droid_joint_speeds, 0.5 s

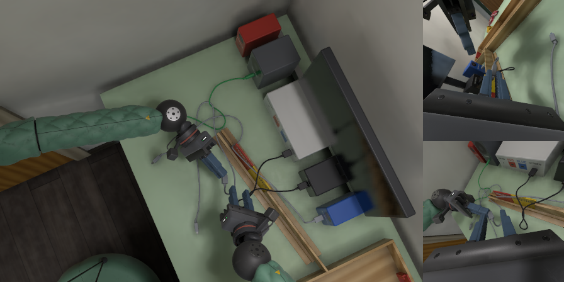R joints 71 64 -111 121 7 -32 -75, 677 -253 979, 65 39 -66, 15 -91 -38, 29. L joints 48 17 -76 70 -46 58 -165, 711 -186 917, -37 -90 -23, -28 35 -89, 9. Torso joints 911. Base. Camera 597 -188 2133, 15 5 -99, 42 -91 2

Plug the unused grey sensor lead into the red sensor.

[-0.32, -0.17, 0.21, -0.28, -0.43, 0.33, 0.13, 0.73, 0.09, -0.08, -0.03, -0.15, -0.06, 0.23, -0.15, 1.00, 0.000, 0.000, 0.000, 0.000]
